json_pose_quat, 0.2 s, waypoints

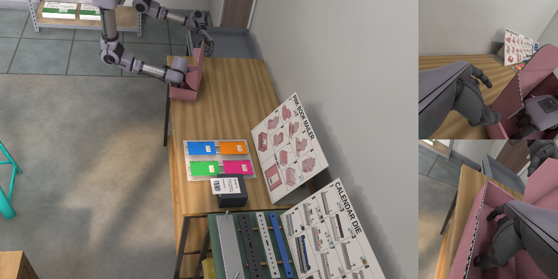R 348 -32 816, 0 -2 -100, 28 96 -2, 53, tips 15 3 124, 25 99 124, 5 43 74, -11 40 66, -27 38 59. L 433 110 934, -18 -80 -57, -98 22 0, 33, tips 15 -13 124, 23 -79 125, 5 -44 74, -11 -40 66, -27 -38 59. Base. Camera 461 -1528 2039, 4 68 -73, 99 9 14
{"right": {"position": [0.348, -0.032, 0.816], "rotation": [0.001, -0.139, -0.990, 0.009], "gripper": 0.053, "thumb": [0.015, 0.003, 0.124], "index": [0.025, 0.099, 0.124], "middle": [0.005, 0.043, 0.074], "ring": [-0.011, 0.040, 0.066], "little": [-0.027, 0.038, 0.059]}, "left": {"position": [0.433, 0.110, 0.934], "rotation": [0.360, 0.554, -0.693, 0.290], "gripper": 0.033, "thumb": [0.015, -0.013, 0.124], "index": [0.023, -0.079, 0.125], "middle": [0.005, -0.044, 0.074], "ring": [-0.011, -0.040, 0.066], "little": [-0.027, -0.038, 0.059]}, "base": [0.000, 0.000, 0.000]}

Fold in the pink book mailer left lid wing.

{"right": {"position": [0.344, -0.037, 0.807], "rotation": [0.002, -0.139, -0.990, 0.021], "gripper": 0.034, "thumb": [0.015, 0.009, 0.125], "index": [0.022, 0.072, 0.125], "middle": [0.005, 0.043, 0.075]}, "left": {"position": [0.432, 0.109, 0.933], "ring": [-0.012, -0.040, 0.065]}}
